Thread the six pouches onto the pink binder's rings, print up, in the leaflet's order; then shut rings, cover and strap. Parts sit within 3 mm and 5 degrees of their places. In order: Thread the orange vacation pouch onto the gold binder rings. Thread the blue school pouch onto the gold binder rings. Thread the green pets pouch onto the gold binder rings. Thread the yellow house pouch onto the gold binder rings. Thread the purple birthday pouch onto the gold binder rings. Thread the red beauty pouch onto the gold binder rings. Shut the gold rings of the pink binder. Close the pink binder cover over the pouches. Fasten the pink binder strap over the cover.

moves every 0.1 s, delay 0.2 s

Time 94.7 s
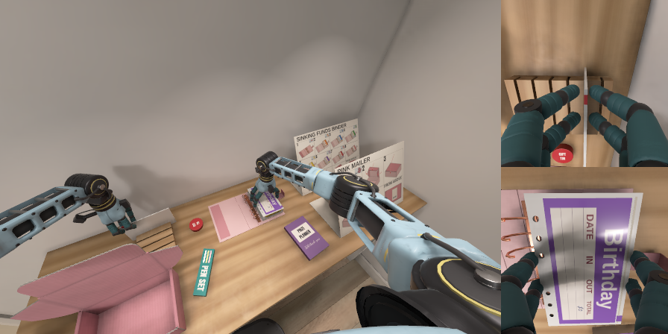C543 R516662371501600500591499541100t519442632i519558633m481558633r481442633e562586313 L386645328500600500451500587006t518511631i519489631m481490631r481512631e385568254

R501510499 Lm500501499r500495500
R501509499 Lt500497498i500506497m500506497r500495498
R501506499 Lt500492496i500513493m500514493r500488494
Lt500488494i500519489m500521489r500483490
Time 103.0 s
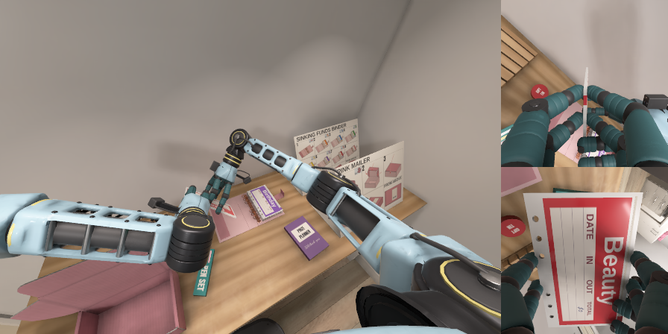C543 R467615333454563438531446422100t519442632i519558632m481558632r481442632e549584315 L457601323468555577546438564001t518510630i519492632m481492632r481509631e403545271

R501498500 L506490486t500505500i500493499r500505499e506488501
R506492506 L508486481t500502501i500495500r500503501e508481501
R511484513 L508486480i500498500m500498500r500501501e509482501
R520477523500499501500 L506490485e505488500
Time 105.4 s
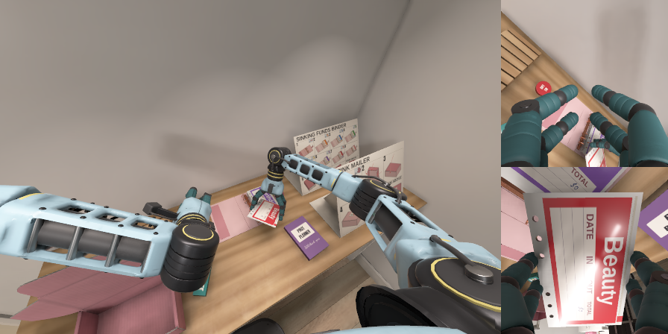C543 R517645346485590459594500466100t519442632i519558632m481558632r481442632e574585311 L460596316468555577546438564014t518515631i519485631m481485631r481515631e405539271

R509494529514479501500
R509494528515479501500
R510494528515480502500
R510495528514480501500
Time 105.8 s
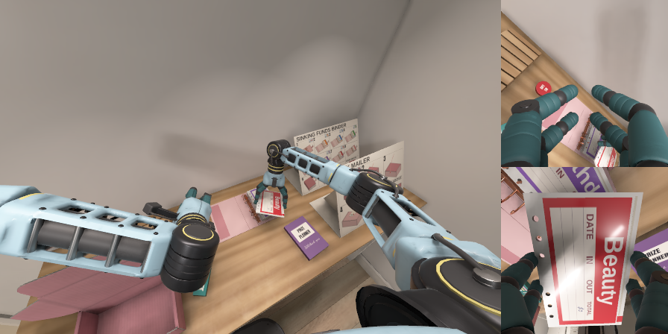C543 R520643356492595470599505490100t519442632i519558632m481558632r481442632e572582313 L460596316468555577546438564014t518515631i519485631m481485631r481515631e405539271

R510495529514480501500
R510495528514479501500
R509498527514480501500
R507509523512481500500
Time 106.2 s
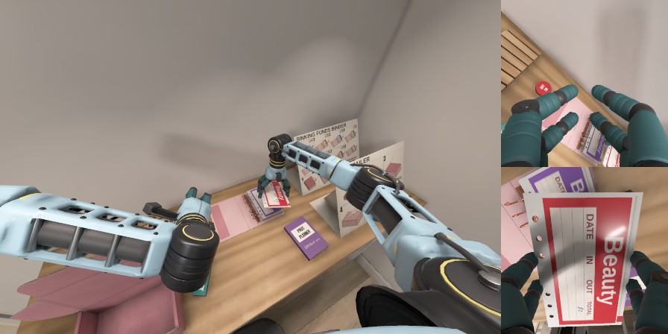C543 R524642366496599484599506515100t519442632i519558632m481558632r481442632e572580314 L460596316468555577547438564014t518515631i519485631m481485631r481515631e405539271

R504522518510484499500
R501530511507487499500
R499529506505491499500
R499520502503495499500
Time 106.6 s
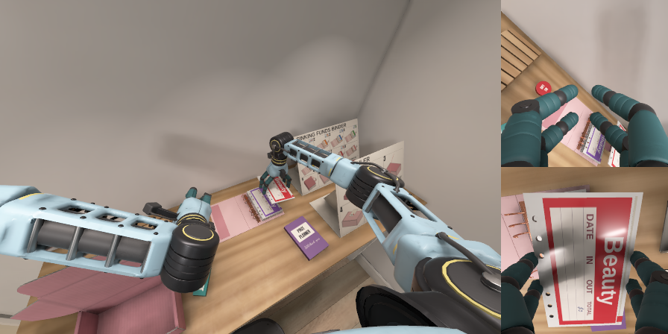C543 R526647375498600497593503538100t519442632i519558632m481558632r481442632e571580314 L460596316468555577547438564014t518515631i519485631m481485631r481515631e405539271

hold
R500503498
hold
hold
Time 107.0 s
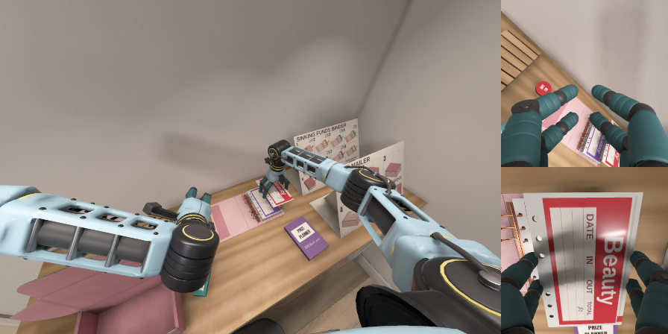C543 R526652376499600499591501542100t519442632i519558632m481558632r481442632e569582314 L460596316468555577546438564014t518515631i519485631m481485631r481515631e405539271

hold
R496502497
R491505495501500499500
R483510492
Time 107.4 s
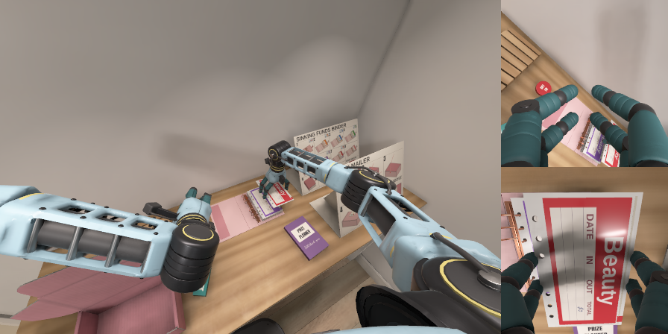C543 R526653376499600499591501542100t519442632i519558632m481558632r481442632e569582314 L460596316468555577547438564014t518515631i519485631m481485631r481515631e405539271

R478514490
R474517488501500499500
R475518488501500498500
R481515490
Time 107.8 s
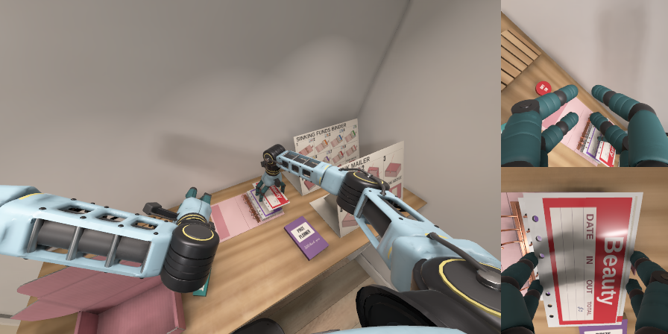C543 R520657373500600500591500542100t519442632i519558632m481558632r481442632e565584314 L460596316468555577546438564014t518515631i519485631m481485631r481515631e405539271

R489511494
R496506497501500500500
hold
R500501498
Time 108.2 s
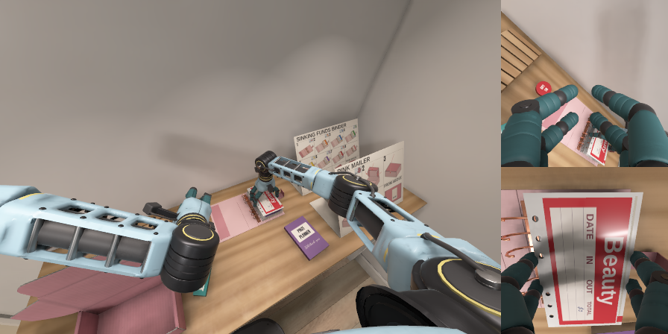C543 R515662371502600501591498542100t519442632i519558632m481558632r481442632e561586314 L460596316468555577546438564014t518515631i519485631m481485631r481515631e406539271

R500502499
R500504499
R500506499
R500507499
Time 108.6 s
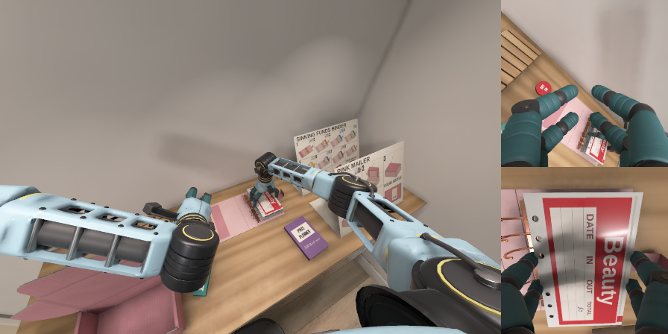C543 R515663371502600501591498542100t519442632i519558632m481558632r481442632e561587314 L460596316468555577547438564014t518515631i519485631m481485631r481515631e405539271

R500507499
R500505498
Rt500514503m500479503r500521503
hold
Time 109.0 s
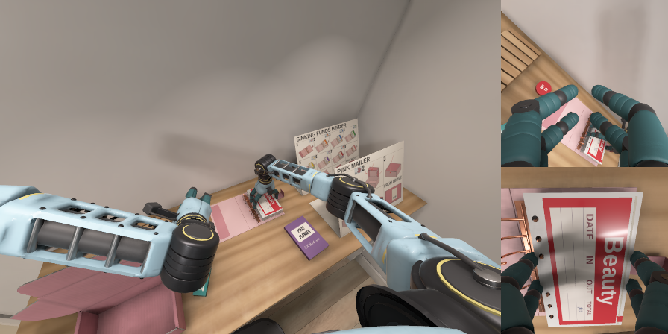C543 R515665371502600501591498542100t519442632i519558632m481558632r481442632e560587313 L460596316468555577546438564014t518515631i519485631m481485631r481515631e405539271

hold
R500500499
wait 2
Rt500507501i500489502m500489502r500510502
Rt500501500i500501500m500501500r500501500
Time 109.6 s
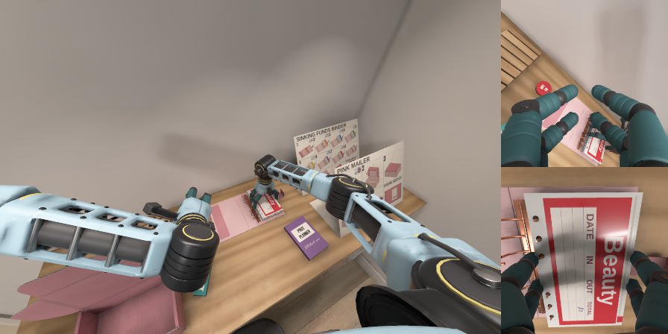C543 R515665371502600501591498542101t519442632i519559632m481559632r481441632e560588313 L460596316468555577546438564014t518515631i519485631m481485631r481515631e405539271

Rt500498500i500502500m500502500r500498500
Rt500496500i500504500m500504500r500496500
Rt500489497i500510497m500510497r500489497
Rt500489497r500490497
Ri500507497m500507497r500492497
hold
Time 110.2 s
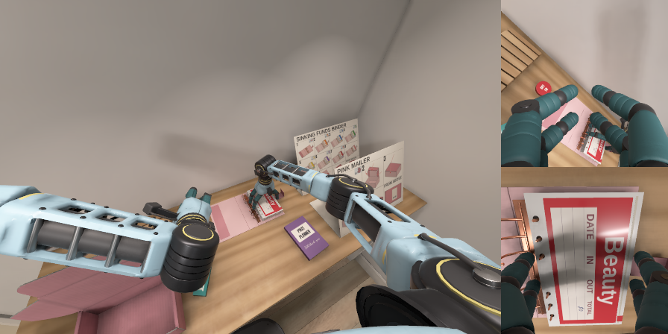C543 R515666371502600501591498542112t518430629i519569630m481569630r481432630e560588313 L460596316468555577546438564014t518515631i519485631m481485631r481515631e405539271

R501499499
Rt500500499
R501499499
R501499499
hold
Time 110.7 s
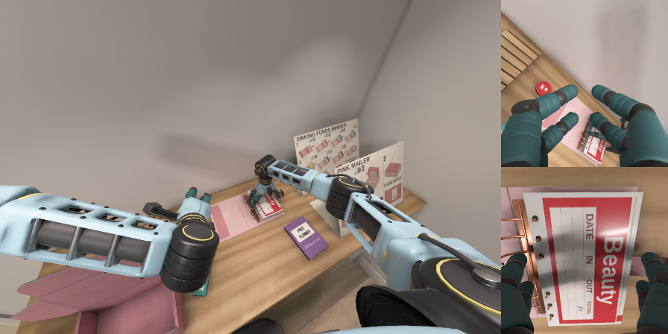C543 R515666371502600501591498542112t518429628i519571629m481571628r481429629e560588313 L460596316468555577546438564014t518515631i519485631m481485631r481515631e405539271

R501499499
R501497499
R501493499
R500485499
R500476499
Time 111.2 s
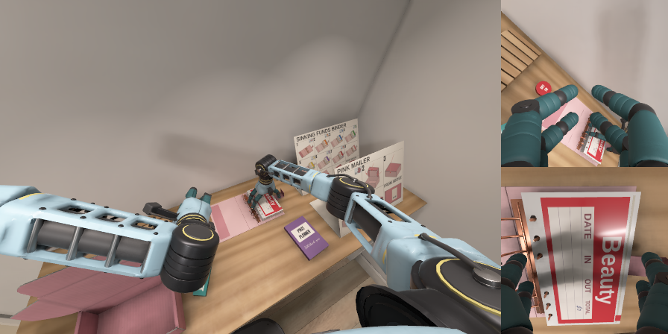C543 R516665371502600501591498542112t518429628i519571628m481571628r481429629e561587313 L460596316468555577546438564014t518515631i519485631m481485631r481515631e405539271

R497470498t500509503i500488502m500488502r500513502
R491469494500500499500t500509503i500488503m500488503
R484476490500500498500t500509503i500491502m500491502r500509502
R476486487501500497500t500514501i500486501m500486501r500514501
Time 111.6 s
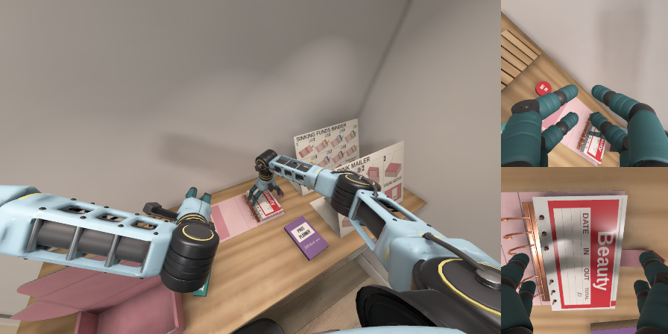C543 R514656371502600502591497542108t518437631i519561631m481562631r481440631e564585314 L460596316468555577547438564014t518515631i519485631m481485631r481515631e405539271

R471495485501500496500t500512500i500487500m500487500r500513500
R469500484501500496500t500511500i500488500m500488500r500512500
R471501484501500496500t500511500i500489500m500489500r500511500
R476500487501500497500t500511500i500488500m500488500r500512500
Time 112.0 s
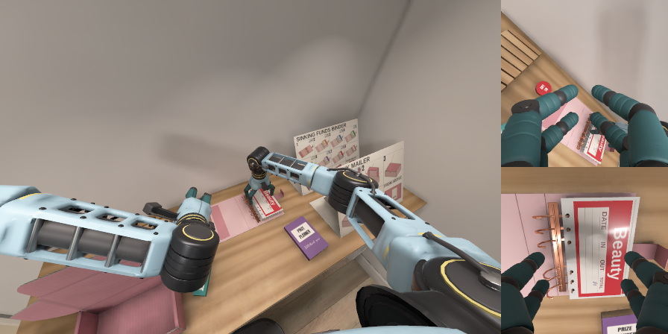C543 R506654367506600503591494542083t518450631i519549631m481549631r481452631e559584315 L460596316468555577546438564014t518515631i519485631m481485631r481515631e405539271

R484500490501500498500t500511500i500489500m500489500r500511500
Rt500502500i500496500m500496500r500504500
R497500497t500507499i500489499m500489499r500511499
Rt500502500i500497500m500497500r500503500
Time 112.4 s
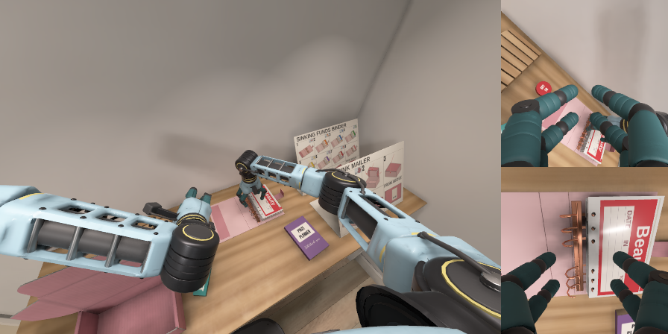C543 R500654364509600504590490542060t518462631i519538631m481538631r481463631e555584315 L460596316468555577546438564014t518515631i519485631m481485631r481515631e406539271

R500499499t500508499i500489499m500489499r500511499
Rt500501500i500502500m500502500r500497500
R500500499t500499500
R500504499r500495500
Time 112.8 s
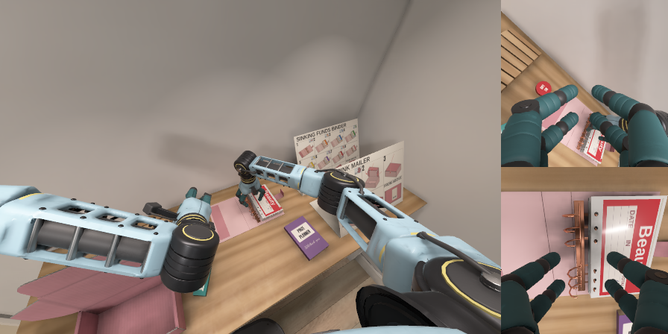C543 R500654364509600504590490542047t519467631i519531631m481531631r481470631e555584315 L460596316468555577546438564014t518515631i519485631m481485631r481515631e406539271

R500509498
R500516498
R500521499501499500500
R500521499
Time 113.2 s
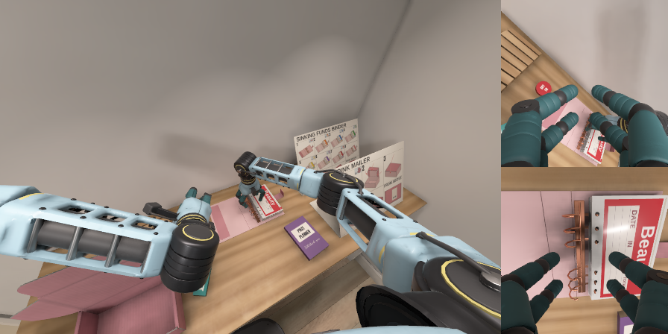C543 R500657364509600503590490542054t519465631i519535631m481535631r481465631e554585315 L460596316468555577546438564014t518515631i519485631m481485631r481515631e406539271

R500517498
R501511498
R501507499t500504500i500496500m500496500r500504500
R502504500i500494500m500494500r500506500
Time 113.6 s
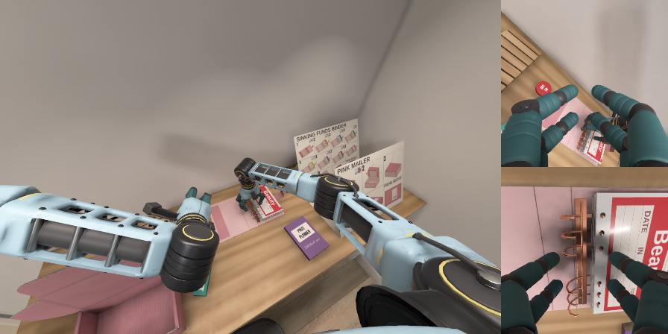C543 R500663364509600504590490542054t519465631i519535631m481535631r481465631e552587314 L460596316468555577546438564014t518515631i519485631m481485631r481515631e406539271

R504501501500500501500t500504500i500496500m500496500r500504500
R505499501498500505500i500497500m500497500r500503500
R505498501496500509500t500506499i500491499m500491499r500508499
R506497502494500512500t500511498i500484497m500484497r500516497
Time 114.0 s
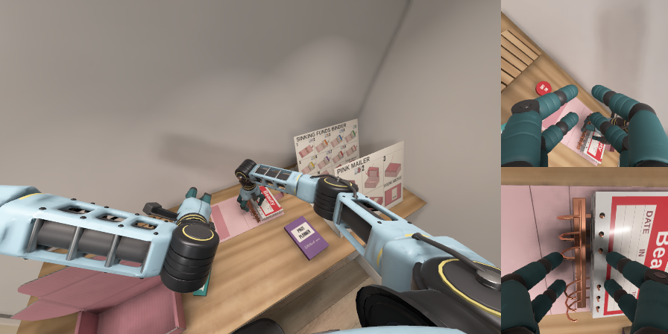C543 R501663364506600503590493543046t518468631i519531631m481531631r481470631e553588314 L460596316468555577546438563014t518515631i519485631m481485631r481515631e406539272

R506497502494500513500t500514497i500481495m500481495r500519495
R507497502494501513500t500510498
R506497501494501512500t500511498i500486496m500486496r500514496
R504497500496500509500t500504500i500496500m500498501r500503500
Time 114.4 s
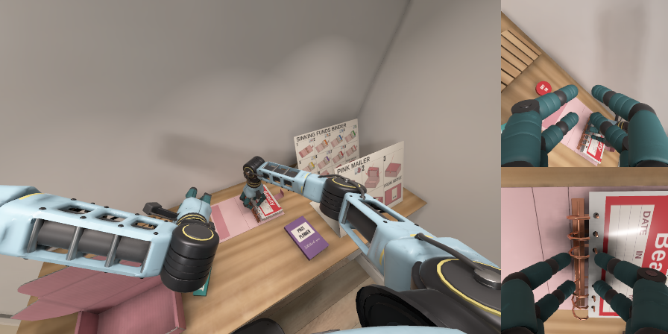C543 R502663365494600497590506542018t518481629i519515628m481514627r481486627e558588313 L460596316468555577546438564014t518515631i519485631m481485631r481515631e405539271

Rt500501501i500500502m500503503r500497503
Ri500503502m500505503r500495503
R500499499t500500501r500497502
Ri500501501r500499501
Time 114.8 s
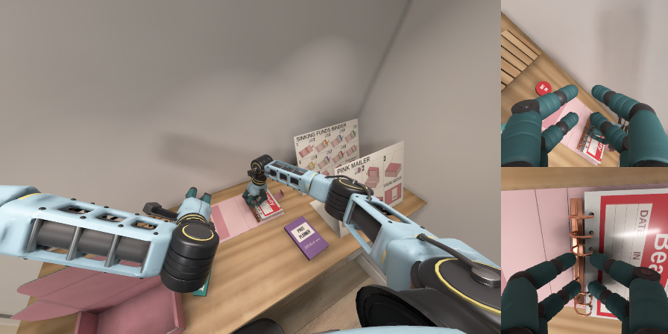C543 R503662365486599494590515542015t518483629i519514629m481513629r481487629e560588313 L460596316468555577546438564014t518515631i519485631m481485631r481515631e406539271

Ri500501501r500499501
Ri500501501m500502501r500498501
Ri500502501
R500499499t500498501i500503501m500504501r500496501 L499498499499500499500t500511500i500488500m500488500r500512500
R500498499t500491501i500510501m500510501r500489501 L497496500498499496500t500523500i500476500m500476500r500524500
Rt500483501i500518501m500518501r500482501 L494491501495498492500t500531500i500468500m500468500r500532500
Rt500483500i500519500m500518500r500482500 L490486502491497488500
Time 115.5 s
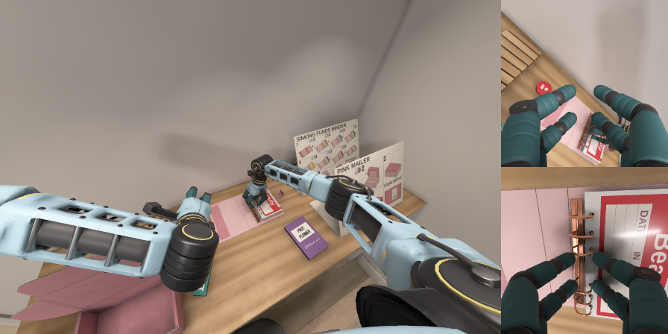C543 R503662365486599494589515542022t518480631i519518631m481519630r481481631e560588313 L459595316469557576546438564034t518526632i519475631m481475631r481524632e405539271

Ri500517500m500517500r500487500 L488482502488497485500
Ri500513500m500513500 L487481503487497484500
R500499498i500510500m500510500 L487480503487496483500
R501498499i500508500 L487480504487496483500
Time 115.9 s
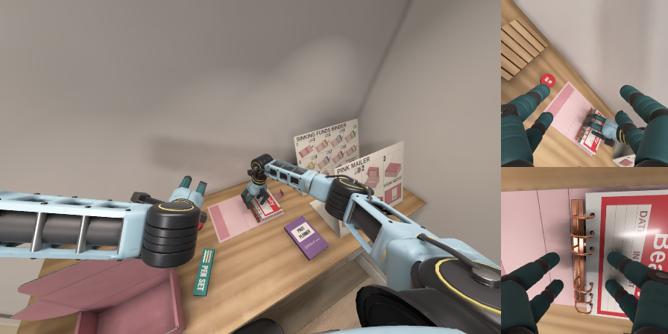C543 R503662365486599494590515542056t518464631i519536631m481536631r481464631e560588313 L456591317476569568534441573080t518548632i519452631m481452631r481547632e396539264

R501492499i500505500m500505500 L487480504487496483500
R501482499m500502500 L487480503487497483500
R497472495499500501500i500497500m500497500 L487480503487497483500
R492466489498500502500i500495500m500495500e507495501 L486480502487496483500
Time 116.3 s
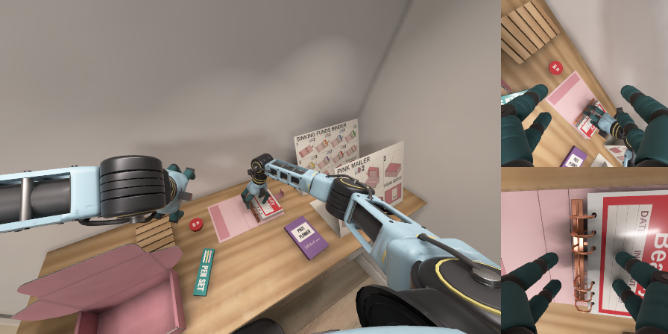C543 R503659365486599494589515542064t518463631i519543631m481543631r481463631e561587313 L452585318488583555520448583081t518549631i519451631m481451631r481548631e389539257

R483464480497500504500t500512500i500488500m500488500r500512500 L488482502488497485500
R474464472495501506500i500488500m500488500 L490485502490497488500
R468465465494501507500t500512500i500488500m500488500r500512500 L494490501494498491500
R464465462493501508500t500512500i500488500m500488500r500512500 L497495500497499495500
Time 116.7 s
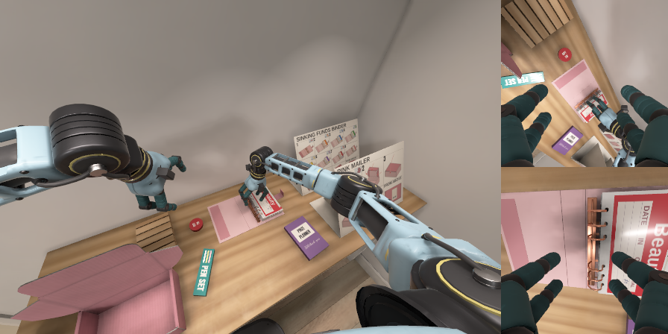C543 R498648360483598492589519541046t518472631i519534631m481533631r481471631e565586313 L448579319501591542508458590081t518549631i519451631m481451631r481548631e385541253

R463465460493500508500t500505500i500488500m500488500r500505500 L499498499
R463465460493500508500t500505500i500490500m500490500r500505500
R463465460493500508500i500495500m500496500r500504500
R463465460493500508500t500501500i500499500r500502500
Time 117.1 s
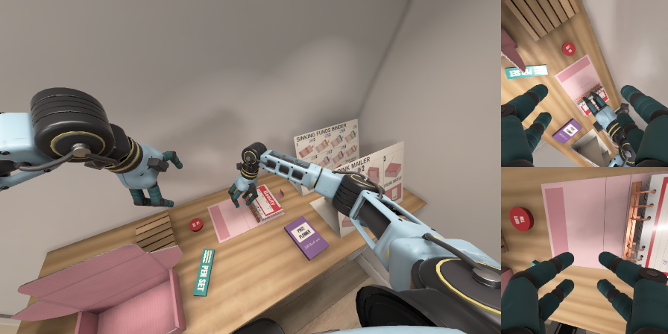C543 R486637348474596486587530539023t518481631i519520631m481520631r481479631e565586314 L448578319505592540505460592081t518549631i519451631m481451631r481548631e385541252

R467469464493500508500t500505498i500494498m500494498r500508497
R473474470494500506500t500501500i500499500m500500501r500501500
R483483480496500504500t500504499i500494498m500495498r500506498
R491490489t500506498i500490497m500490497r500510497
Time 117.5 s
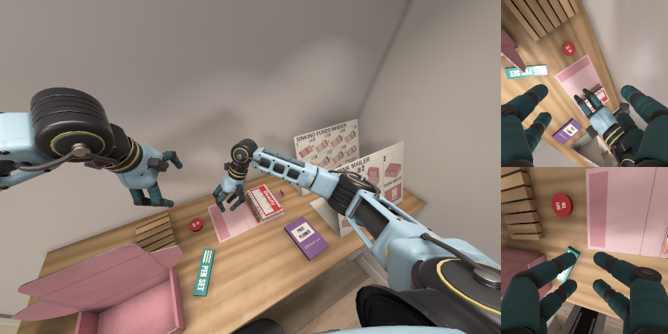C543 R475626336466592479584539536015t518485630i519516630m481516630r481485630e562586314 L448578319505592540505460591081t518549631i519451631m481451631r481548631e385541252

R497496495t500499501i500501501m500500501r500498501
hold
hold
R501499499r500497501 L501499499
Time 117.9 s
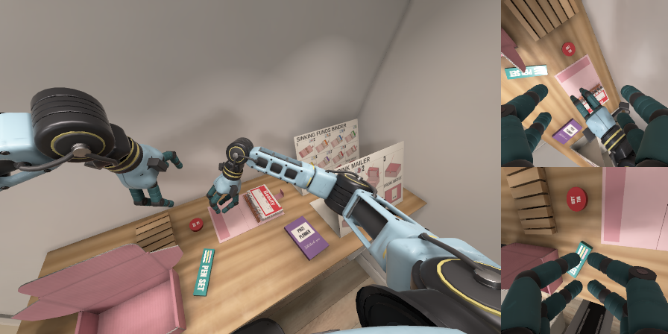C543 R472624334465591477584541536012t518485631i519514630m481514630r481486630e561586314 L448578319505592540506460591081t518549631i519451631m481451631r481548631e385541252

R501495499t500499500e499496500 L501495499e501494500
R501488499m500501500e499489500 L501488499e501486500
R500479499e499480500 L500478499e501478500
R500470499e499474501 L500470499e501473501
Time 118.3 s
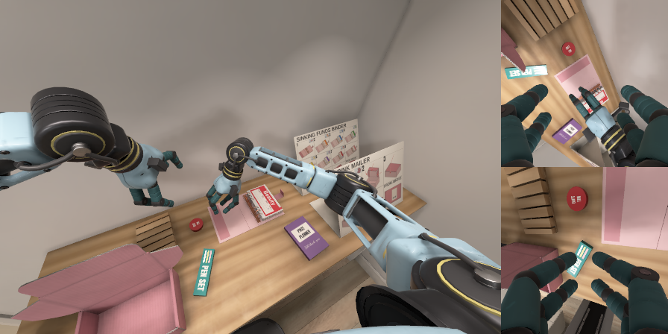C543 R472624333465591477584542536017t518484631i519516631m481516631r481484631e561586314 L448578319505592540505460591081t518549631i519451631m481451631r481548631e385540252

R500468499e499472501 L500468498e501473501
R501470499e499473501 L501470498e501474501
R501473499e499475500 L501474499e501475501
R501475499e499475500 L501475499e501475501
